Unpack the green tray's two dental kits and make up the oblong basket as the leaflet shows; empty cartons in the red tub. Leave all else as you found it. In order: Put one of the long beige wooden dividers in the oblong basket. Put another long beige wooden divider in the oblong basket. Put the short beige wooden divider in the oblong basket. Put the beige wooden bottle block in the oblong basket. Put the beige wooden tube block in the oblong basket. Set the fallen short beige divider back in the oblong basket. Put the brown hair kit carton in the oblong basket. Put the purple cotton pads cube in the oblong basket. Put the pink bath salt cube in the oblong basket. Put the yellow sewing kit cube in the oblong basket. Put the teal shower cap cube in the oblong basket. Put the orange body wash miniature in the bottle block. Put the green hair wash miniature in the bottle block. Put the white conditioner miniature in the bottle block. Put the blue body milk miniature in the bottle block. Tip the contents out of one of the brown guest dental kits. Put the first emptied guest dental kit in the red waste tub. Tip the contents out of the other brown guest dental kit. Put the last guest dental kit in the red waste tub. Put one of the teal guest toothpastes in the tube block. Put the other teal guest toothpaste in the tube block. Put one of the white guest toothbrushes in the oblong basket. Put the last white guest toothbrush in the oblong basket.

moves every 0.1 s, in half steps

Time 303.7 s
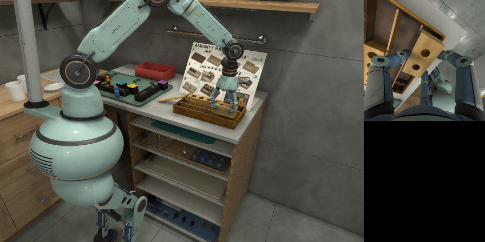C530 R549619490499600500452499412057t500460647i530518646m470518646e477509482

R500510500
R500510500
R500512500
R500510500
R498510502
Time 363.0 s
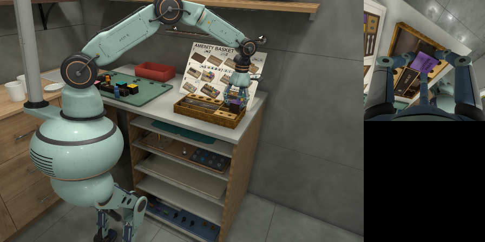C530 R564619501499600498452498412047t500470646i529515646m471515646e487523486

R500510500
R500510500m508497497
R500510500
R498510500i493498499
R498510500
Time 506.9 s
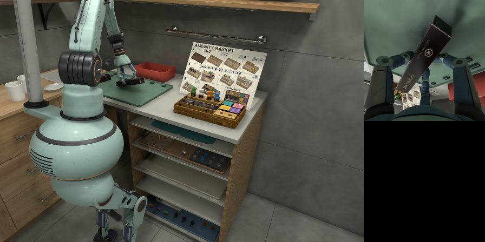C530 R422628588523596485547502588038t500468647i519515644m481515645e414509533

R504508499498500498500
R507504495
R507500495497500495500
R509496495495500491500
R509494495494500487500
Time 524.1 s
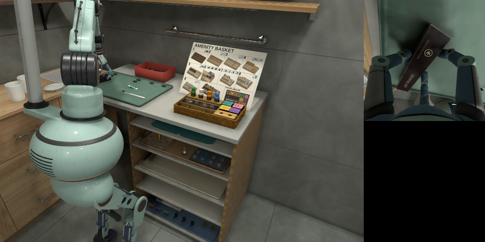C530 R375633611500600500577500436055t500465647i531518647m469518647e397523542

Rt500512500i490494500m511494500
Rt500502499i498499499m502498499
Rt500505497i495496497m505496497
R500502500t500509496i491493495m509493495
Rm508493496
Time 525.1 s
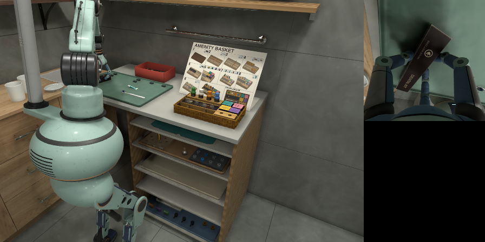C530 R375633611500600500578500437041t500468646i522516645m479516645e397524542

R494476499502474500500
R490476499502448502500i495493498m505493498
R486486496502426502500
R484492496502414502500
R484498496502410502500
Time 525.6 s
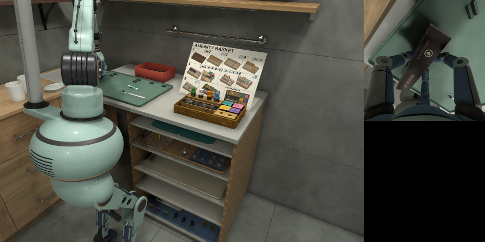C530 R372629610498600501600502493041t500468646i521515645m479515645e396521540

R484502496504414503500i496492498m504492498
R484502496504418503500
R486500496504424503500
R486500496504430503500
R486502498504430501500
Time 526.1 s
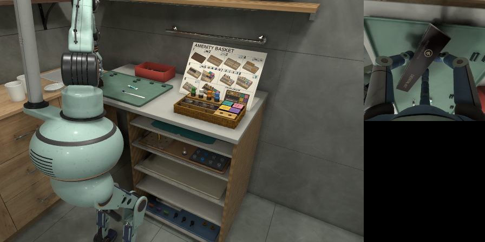C530 R368629609495600502578502562041t500467646i522515645m479515645e395520539

R488502498504434501500
R490502499502446500500
R494500497502460500500
R498500498502480502500
R500500500500494502500
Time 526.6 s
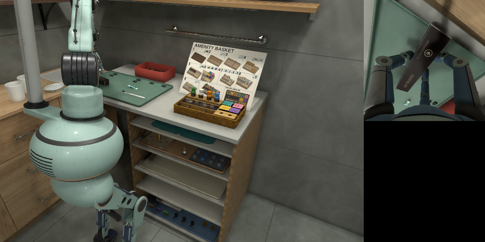C530 R366629609494600502550501587041t500467646i522515645m479515645e395520539

Ri497491497m504492497
hold
Ri494494497m506494497
hold
hold
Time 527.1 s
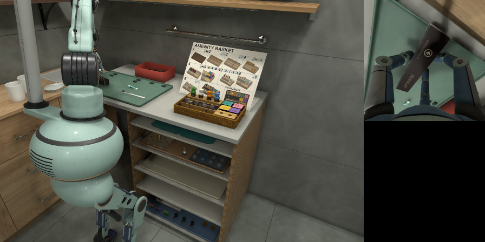C530 R366630609494600502550501587040t500467646i521515645m479515645e395520539

R498502500
R498506500498500500500
R498510500
R500510502
R500508502
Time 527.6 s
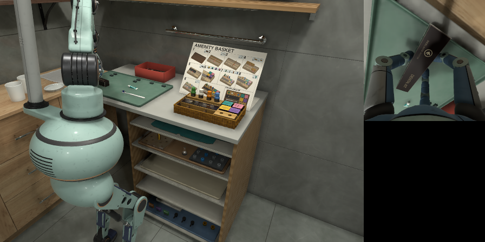C530 R366632609494600501550502587040t500467646i521515645m479515645e394521540

R500510500
R500510500i495494498m504493498
R500498500
R500498500
Rm505494498
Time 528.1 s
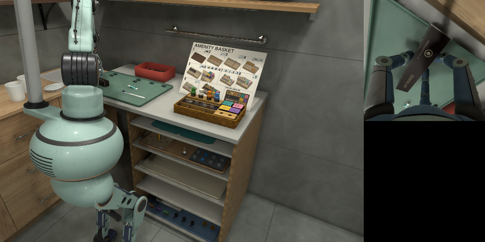C530 R365632609494600501550502587040t500468646i520515645m479515645e394522540

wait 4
R500502500
hold
hold
hold
R500504500
hold
hold
R500498500
R500496498
R503496496
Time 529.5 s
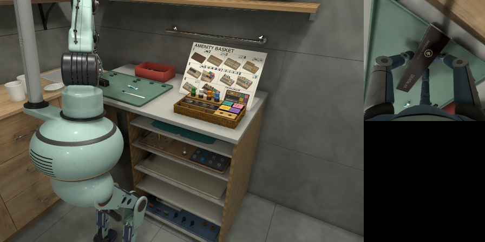C530 R366632609494600501550502587040t500468646i521515645m480515645e394522540

R507498497
R506502499
R502504498
R500504498
R500504500
R500504500
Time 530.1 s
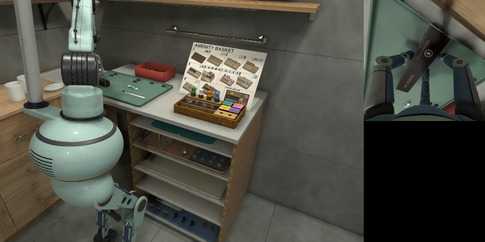C530 R366632608494600501550502587039t500468646i521515645m480515645e395521540

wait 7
R500502500
hold
hold
hold
R498504500
hold
R498502502
hold
hold
R498504500
R500504500
hold
R502502498
hold
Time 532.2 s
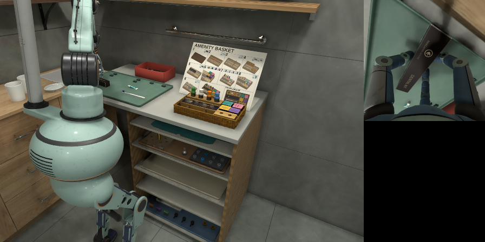C530 R367632608494600501550502587039t500468646i520515645m480515645e395521540

R502504498
R502504498
R505504497
R507502495
R507502497
R507502497
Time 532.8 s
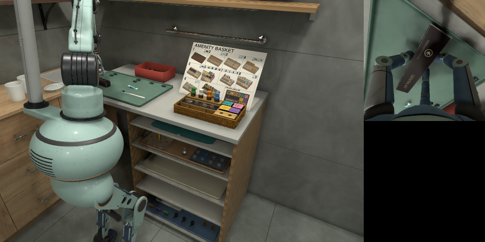C530 R368633608494600501550502587039t500468646i520515645m481515645e395521540

R507502497
R507502497m503493498
R507502495
R507502495
R507502497
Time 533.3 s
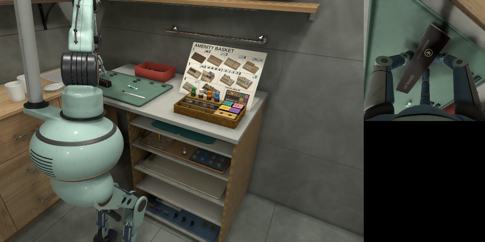C530 R370633606494600501550502587039t500468646i520515645m481515644e396520539

R507500497
hold
hold
hold
R489494506500500502500
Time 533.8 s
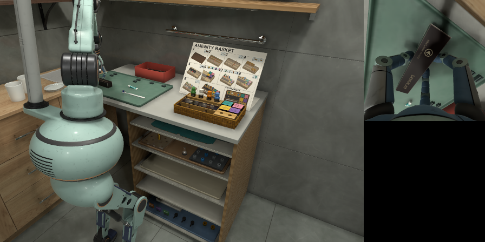C530 R370633606494600501550502587039t500468646i520515645m481515644e397519539

R480488513499500506500
R478486513501500506500
R482488510501502504500
R489492506
R496498501500500502500
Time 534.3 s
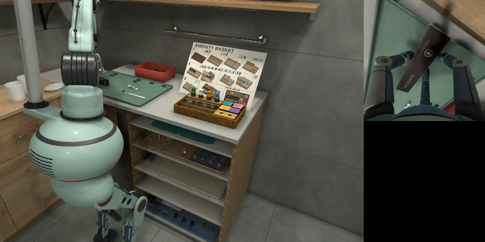C530 R366630609490600501550504586039t500468646i520515645m481515645e396520539

R500500500
hold
hold
Ri496493497m502492498
hold
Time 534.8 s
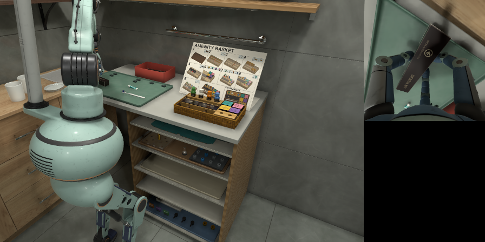C530 R366630609490599501550504586039t500468646i520515645m480515645e396520539

hold
R500502502498500498500i496494498m504494498
R501504504497498495500
R501508506499498496500
R499510504
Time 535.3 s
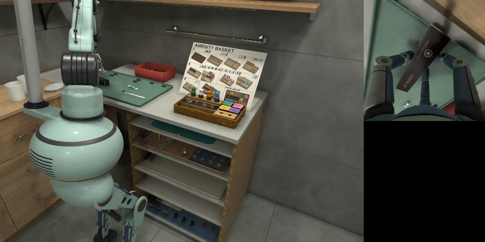C530 R366631610492600500550504587039t500467646i520515644m480515645e395522540

R500510500
R500510498
R500510500
R500500500
hold
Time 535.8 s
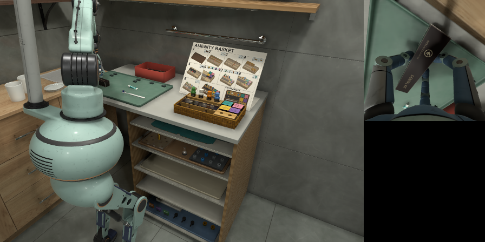C530 R366632610492600500550504587039t500467646i520515644m480515644e395523541

hold
R500500500
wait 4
R500502500
hold
hold
R500504500
hold
hold
R500500500
R500496500
R504496499
R507498495
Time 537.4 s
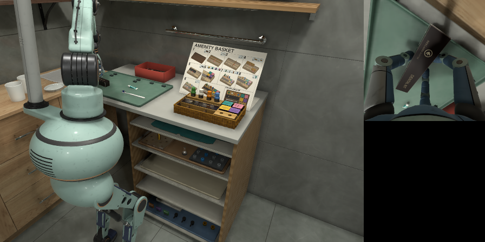C530 R366632609492600500550504587039t500467646i520515644m480515645e395522541

R505502497
R502504500
R500504500
R500504500
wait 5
R500502500
Ri497493498
hold
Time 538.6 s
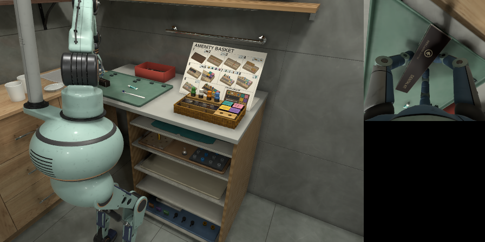C530 R367632609492600500550504587039t500467646i519515644m480515644e395522540

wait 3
R498504502
hold
hold
R498502502
hold
hold
R500504500
R502504498
hold
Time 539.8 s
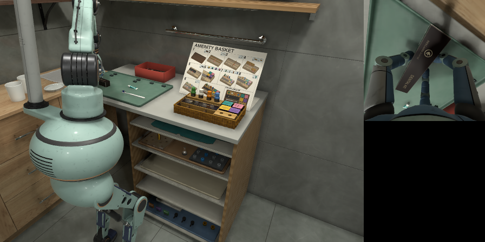C530 R367632609492600500550504587039t500468646i520515644m480515644e395522541

R502504498
R504504499
R505504497
R505502497
R507502497
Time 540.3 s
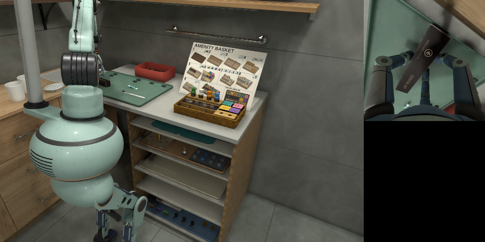C530 R368633609492600500550504587039t500467646i520515644m481515644e396522540

R507502497
R507500497
R507502495
R507502495
R507502497
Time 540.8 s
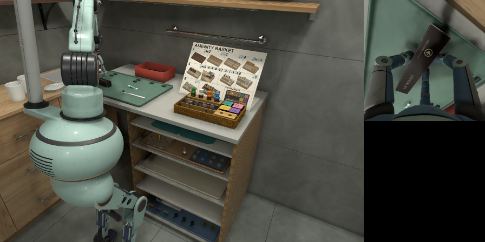C530 R369633607492600500550504587039t500467646i520515644m481515644e397521540

R508502497
R509502495
hold
hold
hold
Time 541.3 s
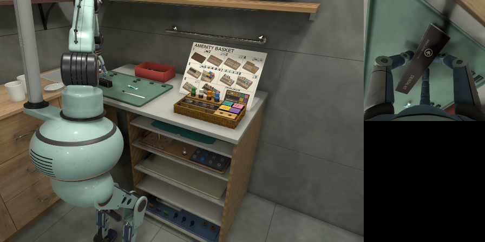C530 R371633607492600500550504587039t500467646i520515644m481515644e397520540

R498484502
R491470505500500502500
R480480511501500504500
R475500517501500506500
R482506513
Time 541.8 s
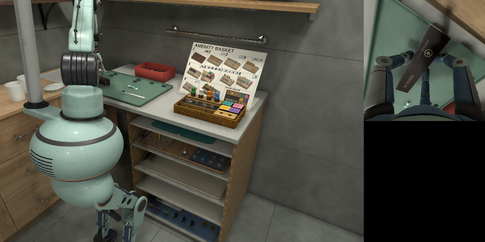C530 R367630609489599500550505587039t500467646i520515644m481515644e396520540

hold
hold
hold
hold
hold
R500502502498498498500
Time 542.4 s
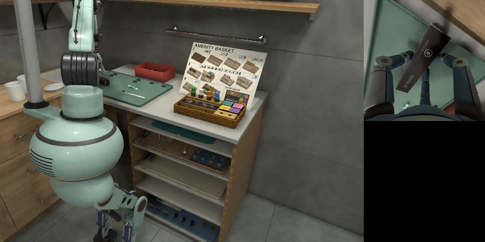C530 R366630610489599500550505587039t500467646i520515644m481515644e396521540

R500506502497498495500i496494498
R498508500
R498510500
R500510500
R502510500
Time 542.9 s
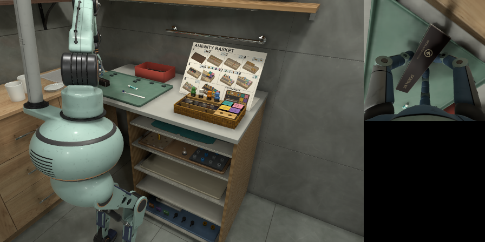C530 R366632610491600499549506587039t500467646i520515644m481515644e395523541

R500500500
hold
hold
hold
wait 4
R500502500
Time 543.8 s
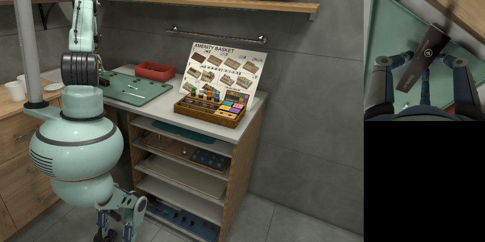C530 R366632610491600499549506587038t500467646i520515644m481515644e395523541

hold
hold
R500502500
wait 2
R500500500
R502496500
R504496499
R507498497
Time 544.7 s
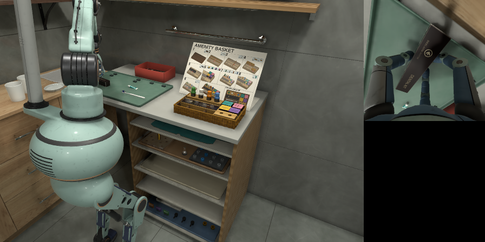C530 R367632610491600499549506587038t500467646i520515644m481515644e395523541

R505502497
R500504498
R500506500
hold
R500504500
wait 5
R500502500
hold
R500504500
hold
hold
hold
hold
R500498500
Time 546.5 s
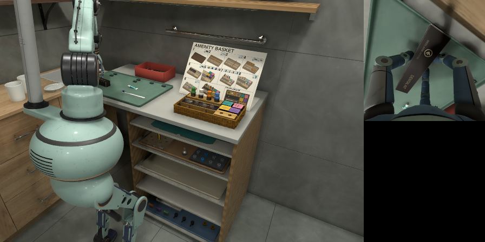C530 R367632609491600499549506587038t500467646i520515644m481515644e396523541

R500494500
hold
hold
R500502500
R500504500
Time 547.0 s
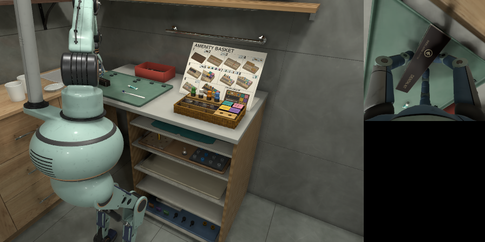C530 R367632609491600499549506587038t500467646i520515644m481515644e396522541

R502506500
hold
R500504500
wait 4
R500502500
hold
hold
R500504500
hold
R500502500
hold
hold
R500498500
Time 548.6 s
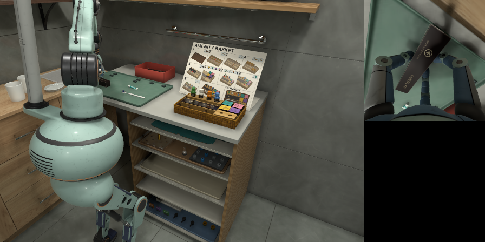C530 R367632609491600499549506587038t500467646i520515644m481515644e396523541

R500496500
R500496500
hold
R500502500
R500504500
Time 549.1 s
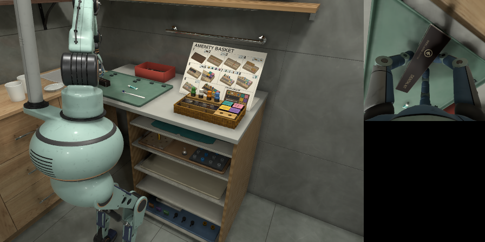C530 R367632609491600499549506587038t500467646i520515644m481515644e396522541

R500504500
R500504500
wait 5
R500504500
hold
hold
R500502500
hold
hold
hold
R500498500
R502496500
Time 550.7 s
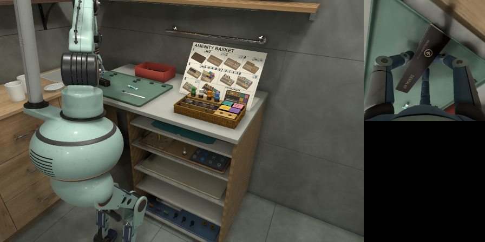C530 R367632609491600499549506587038t500467646i520515644m481515644e396522541

R502496500
hold
R500502500
R500504500
R500504500
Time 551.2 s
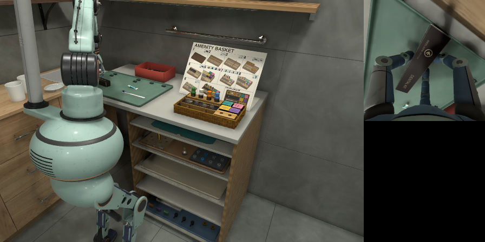C530 R367632609491600499549506587038t500467646i520515644m481515644e396522541

R500504500
R500504500
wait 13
R498502500
hold
R498504502
hold
hold
R498502500
hold
hold
hold
R500504500
R502504500
R502504498
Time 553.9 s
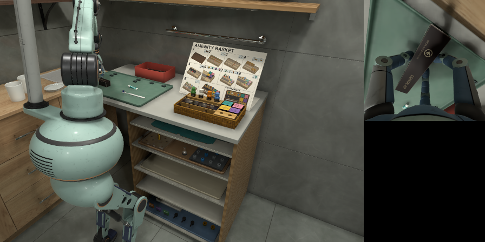C530 R367633609491600499549506587038t500467646i519515644m481515644e396523541

R502502498
R505504497
R507504497
R507504497
R507502497
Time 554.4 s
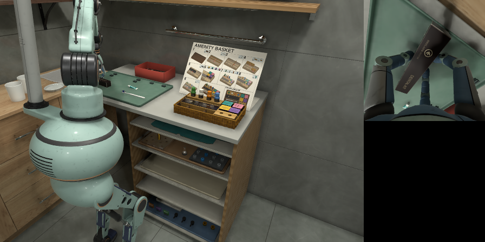C530 R368633608491600499549506587038t500467646i519515644m481515644e396522541

R507502497
R507502497
R507502495
R507502495
R507500497
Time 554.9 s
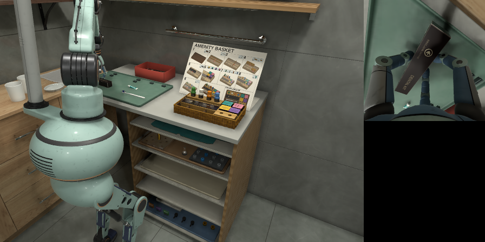C530 R370633607491600499549506587038t500467646i519515644m481515644e397521540

R506500499
hold
hold
hold
R504490501491508491500
R512478504483516481500
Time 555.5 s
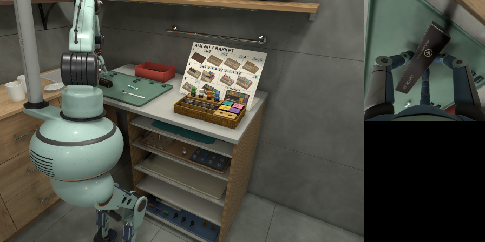C530 R371633607494600496551506586038t500468646i519515644m481515644e397522541

R517472509476524470500
R521474509473526466500
R517480507476522468500
R512488504483516477500
R506494501492510487500
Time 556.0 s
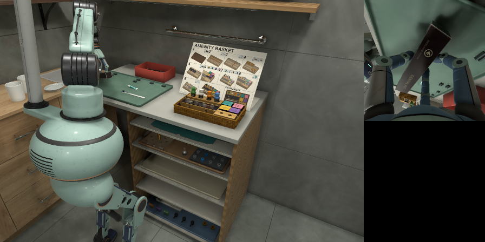C530 R376626608516595475569507572038t500468646i519515644m481515644e391535547

hold
hold
hold
hold
R500508502498498498500
R502514502499496496500
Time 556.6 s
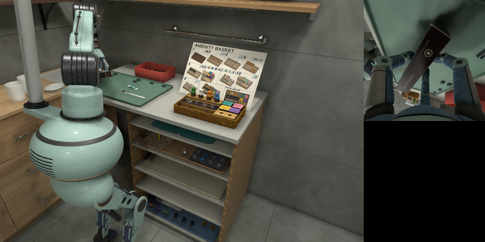C530 R377627608519595474570506571038t500468646i519515644m481515644e391537547

R500516502
R500514500
R502510498
R507504495496500497500
R507500493495500495500
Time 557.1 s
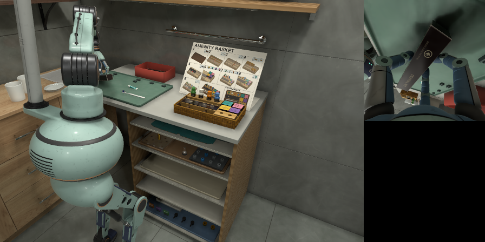C530 R377629608521594473569506572038t500467646i519515644m481515645e390539548

R507498493493500493500
R507496493492500489500
R507494495490500486500
R505494495486500486500
R507494495486500486500
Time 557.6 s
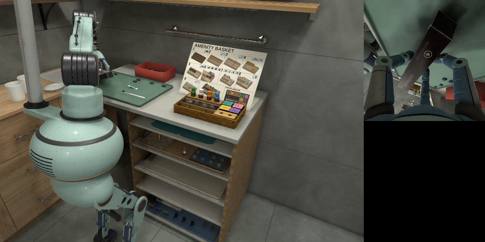C530 R380628606529589465570505572038t500468646i519515644m481515645e388546550

R507496493488500488500
R507496491490500488500
R510496489491500491500
R510496489493500493500
R512496490495500493500
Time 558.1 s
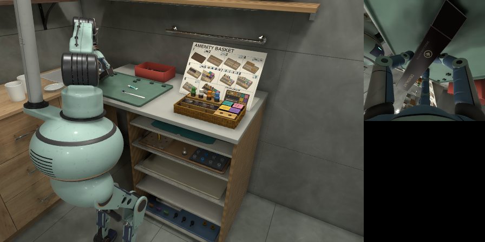C530 R382626603537583457570505571038t500468646i519515644m481515645e386551551

R512496488497500495500
R507496493498500498500
R502498498
hold
hold
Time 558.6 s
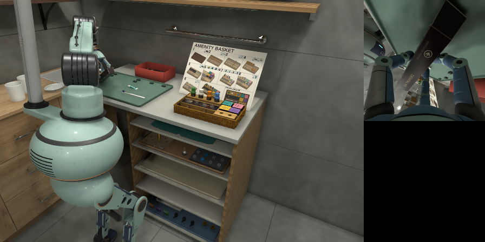C530 R384626602539581456570505571038t500468646i519515644m481515645e387550551

hold
hold
R503492496495500493500
R505482493490500488500
R505478493489500490500
